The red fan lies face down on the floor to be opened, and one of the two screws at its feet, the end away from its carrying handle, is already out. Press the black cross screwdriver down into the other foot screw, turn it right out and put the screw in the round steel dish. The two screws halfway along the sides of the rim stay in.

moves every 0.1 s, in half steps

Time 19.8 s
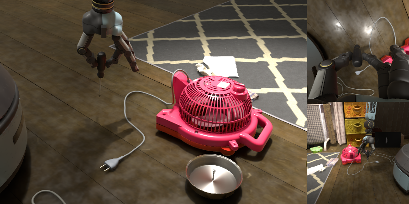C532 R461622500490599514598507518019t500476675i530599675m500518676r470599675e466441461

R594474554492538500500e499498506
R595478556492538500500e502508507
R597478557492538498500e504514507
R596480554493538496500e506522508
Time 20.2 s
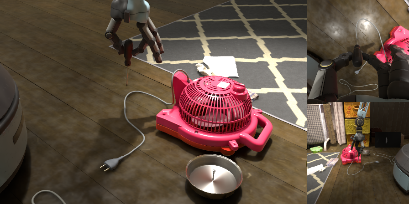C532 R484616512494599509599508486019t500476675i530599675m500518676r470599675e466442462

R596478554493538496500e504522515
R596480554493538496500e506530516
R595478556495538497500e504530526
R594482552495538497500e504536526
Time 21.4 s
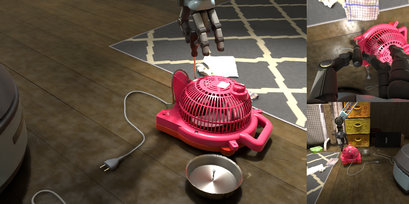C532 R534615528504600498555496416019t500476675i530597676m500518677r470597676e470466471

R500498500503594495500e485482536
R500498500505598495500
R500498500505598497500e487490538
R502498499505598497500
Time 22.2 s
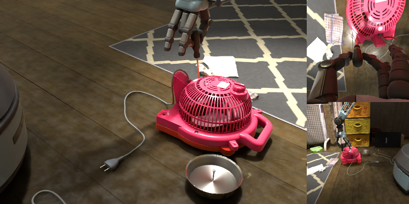C532 R535615527505600497423502436019t500476675i530596676m500518677r470596676e464462486

R500498498505582497500
R500498498504584499500
R500500498504584499500
R500500500503582497500
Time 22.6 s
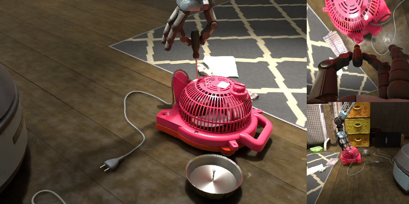C532 R535615527505600497400504492019t500476675i530596676m500518677r470596676e464462486

R500500498503582497500
R500498500505584497500
R500500500504584499500
R500498500504582499500
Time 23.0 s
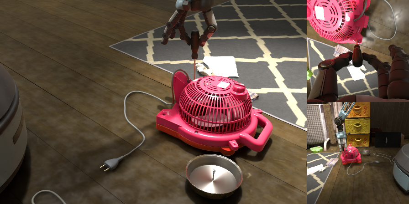C532 R535615527505600497410506544019t500476675i530596676m500518677r470596676e464462486

R500500498505582497500
R500498498505584497500
R500498500504584499500
R502498500504584499500
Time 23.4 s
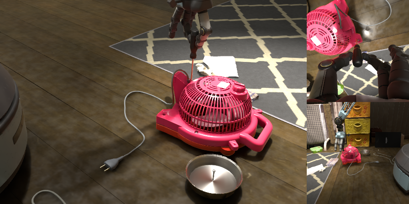C532 R535615527505600497458504591019t500476675i530596676m500518677r470596676e464462486

R500500498503584497500
R500500498503582497500
R500500500505582497500
R500500500504584499500
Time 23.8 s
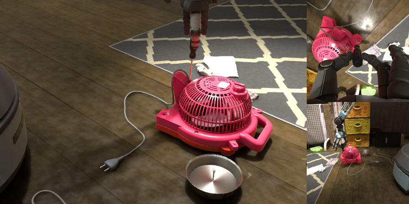C532 R536615527505600497518502598019t500476675i530596676m500518677r470596676e464462486

R500498500504584499500
R500498498505582497500
R502498499505564497500
R500500498502532500500
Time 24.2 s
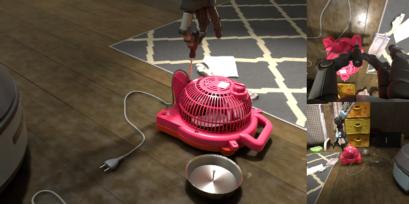C532 R536615527505600497568499574019t500476675i530596676m500518677r470596676e464462486

hold
hold
hold
R503504503499498498500
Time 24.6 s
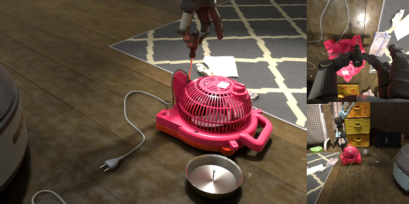C532 R536615526504600497570499571019t500476675i530596676m500518677r470596676e464463485

R503510505497498497500
R501508504497498497500
hold
hold
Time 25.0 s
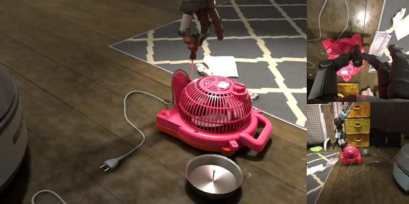C532 R536617527506600495570499572019t500476675i530596676m500518677r470596676e464464487

hold
R500500500498496500500
R501502502499490498500
R501504504497480497500e503504495
R499506504495472495500
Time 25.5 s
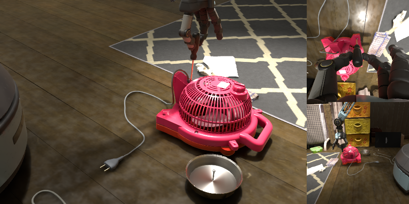C532 R536617527508600495564499577019t500476675i530596676m500518677r470596676e464464487

R499506506493468494500e501500496
R498506508493466494500
R501508506495466495500
R501508506495468495500
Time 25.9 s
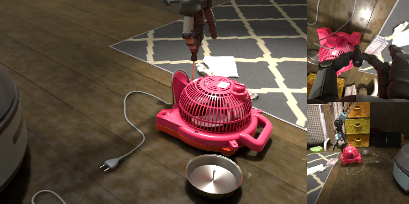C532 R536619529513599493543501590019t500476675i530596676m500518677r470596676e464465487

R501504504495476495500
R500502502497486497500
R500500500498494500500
R500500500500498500500
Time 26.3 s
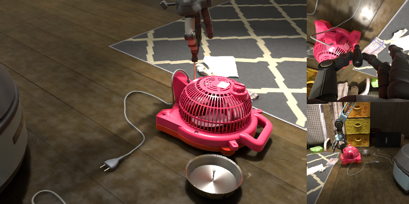C532 R536620529516598492532502595019t500476675i530596676m500518677r470596676e463465489

R500500500
hold
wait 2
R498502501
R494506501
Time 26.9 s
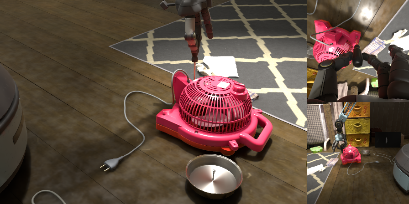C532 R536620529516598492532502595019t500476675i530596676m500518677r470596676e463465488

R494510501
R494514501502500500500
R496516501
R496516501
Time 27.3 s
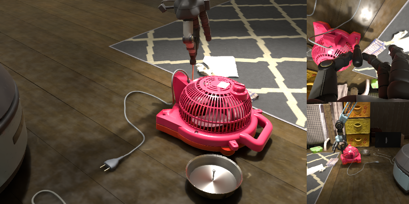C532 R535623530516598493532501595019t500476675i530596676m500518677r470596676e464466489

R497516503
R495516503
R495514503
R498512501
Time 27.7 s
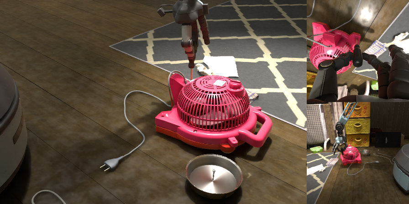C532 R534626530516598493532501595019t500476675i530596676m500518677r470596676e463469490

R500508500
R500508500
R498508500
hold
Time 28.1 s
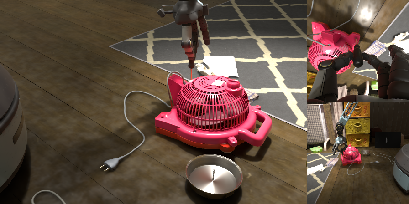C532 R534627531516598493532501595019t500476674i530596676m500519677r470596676e463470490

hold
hold
R497508497498460501500
R495508497496420501500
R495508495495404503500e522498444
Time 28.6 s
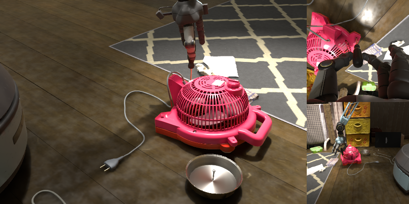C532 R534627530517598496505503600019t500476674i530596676m500519677r470596676e465469486

R495508497495406503500e527510439
R495508495497408503500e526512434
R496508493497412503500e526518428
R495508495495416503500e527532422
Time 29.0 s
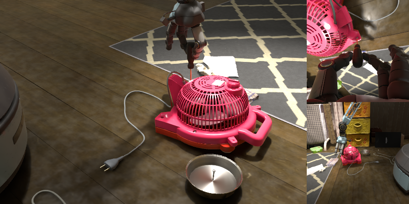C532 R533627530515599504443505582019t500476674i530596676m500519677r470596676e470470473

R497508495495418503500e524538426
R499508494497418503500e520540435
R499508494497420503500
R499508494495422503500
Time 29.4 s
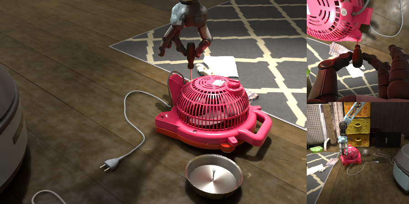C532 R533627529509599508407505537019t500476674i530596676m500519676r470596676e474476459

R501508494495422503500
R501508494497422503500
R501508494498422501500
R501508496498422501500
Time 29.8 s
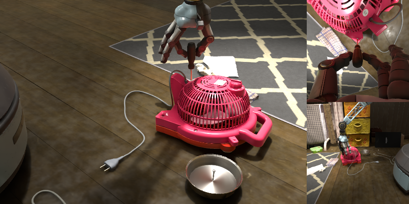C532 R533626528503600509402504483019t500476674i530596676m500519676r470596676e476484451

R500508498495420503500
R503508497495420503500
R502508499498420501500
R503508497498420501500
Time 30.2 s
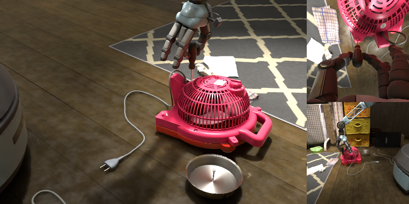C532 R533626528496600506426502432019t500476674i530596676m500519676r470596676e476492449

R502508499496418501500
R502508500495416503500e496528526
R501508502495416503500e495526528
R504508501496414501500e496520526
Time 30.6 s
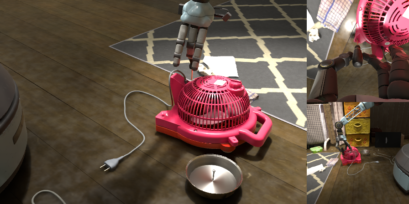C532 R534626528493600500477498403019t500476674i530596676m500519676r470596676e475497453

R502508500496412501500
R501508504495410503500
R501508504495408503500
R501508502495408503500
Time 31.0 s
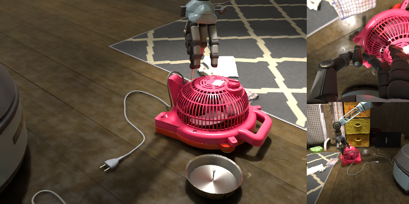C532 R535626528493599492539495408019t500476674i530596676m500519676r470596676e474499457

R501508502495406503500
R499508504495404503500
R499508506495404503500
R499508506495402503500
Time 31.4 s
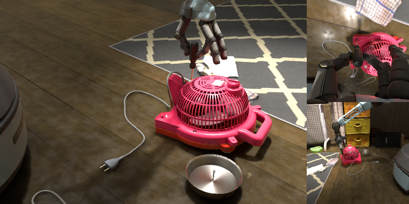C532 R535626529499599486588495453019t500477674i530596676m500519677r470596676e473500459

R497508505495400503500
R497508503495398503500
R497508503495396503500
R496508501495396503500
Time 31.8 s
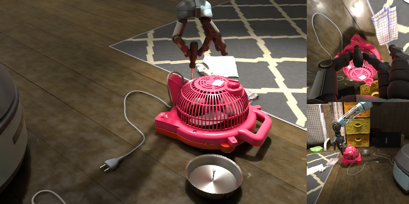C532 R535626530507599485597496524019t500477674i530596676m500519677r470596676e474498458

R494508501495398503500i500499500m500477491r500499500
R494508501495400503500
R494510501495404503500
R496508499498422501500
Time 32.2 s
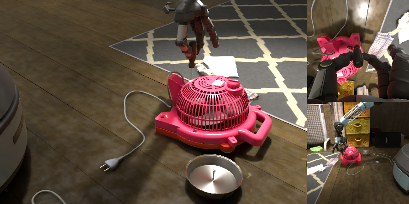C532 R535626530515598490558500582019t500477674i530595676m500519677r470595676e475495453

R496508501500456502500
hold
hold
hold
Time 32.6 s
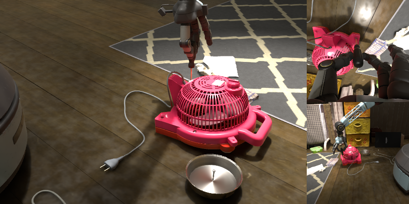C532 R534626531516598492541500591019t500477674i530595676m500519677r470595676e475495451

R500496498500532500500
R500486498502566499500
R502484499505588497500
R504488499505594497500
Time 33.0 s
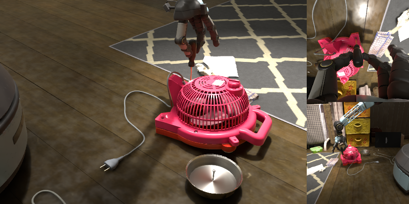C532 R535624530513598488573498568019t500477674i530595676m500519677r470595676e475494454

R504496499505596497500
R505498497505598497500
R505498495505598497500
R503498497505600497500
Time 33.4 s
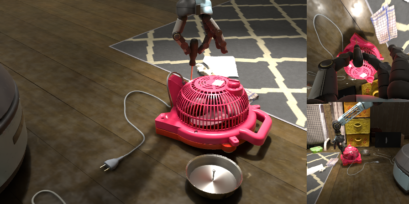C532 R535624529505599485600495503019t500477674i530595676m500519677r470595676e474497458

R501500496505600497500e497502512
R501500496505598497500
R501500496505596497500
R499500494505594497500
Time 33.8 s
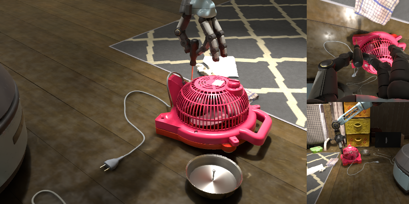C532 R535624529497599488577495436019t500477674i530595676m500519677r470595676e474497459

R499498494505592497500
R499498496505592497500
R497500497505590497500
R497500497504588499500
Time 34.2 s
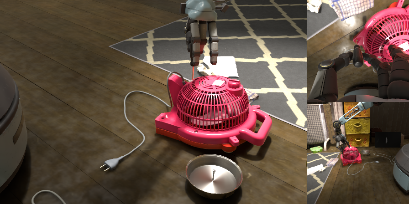C532 R535624528493600495520496402019t500477674i530595676m500519677r470595676e475496455

R497498497504586499500
R497498497505586497500
R496498499503584497500
R498498500504582499500t500513496i500499500m500477490r500499500
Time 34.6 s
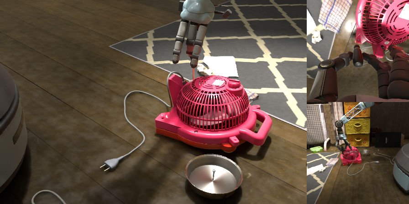C532 R534624528494600502458499409019t500477674i530595676m500519677r470595676e475493450

R496500501504582499500e502472490
R498498500505580497500
R498498501503578497500
R498500500502578499500
